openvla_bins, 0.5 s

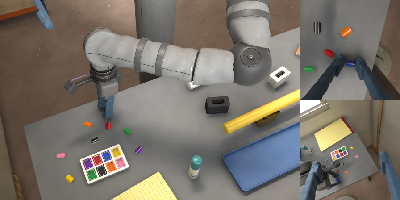R -293 -152 691, 21 97 15, -98 21 2, 124. L -133 26 938, -8 61 79, -42 -74 53, 25. Camera 802, -1 -57 -82

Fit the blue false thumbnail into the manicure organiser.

128 128 128 128 128 128 255 128 129 129 128 128 128 52
